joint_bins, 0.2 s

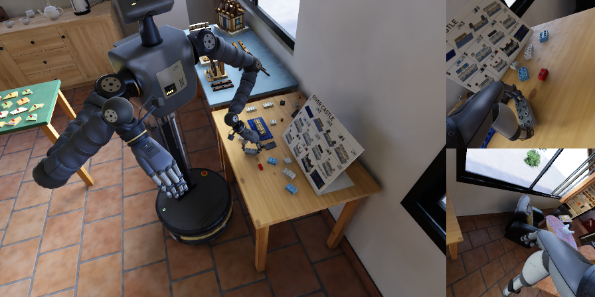R joints 63 68 -30 123 72 -99 42, 469 -318 499, 0 0 -100, 100 0 0, 96, tips 15 -12 123, 21 106 124, 4 106 125, -13 107 122, -28 104 102. L joints 22 52 -86 115 -10 -79 115, 327 242 28, 0 0 -100, -89 -46 0, 59, tips 15 -5 125, 24 -79 126, 6 -80 125, -10 -41 63, -21 -40 57. Torso joints 784. Base. Camera 911 -512 1075, -50 47 -73, 74 66 -8

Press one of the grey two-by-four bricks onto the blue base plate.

128 128 128 128 128 128 128 255 128 128 128 128 128 128 128 128 128 128 128 128 128 128 128 124 143 132 146 130 122 132 117 128 127 127 128 129 127 128 130 127 128 128 126 128 127 127 128 128 128 128
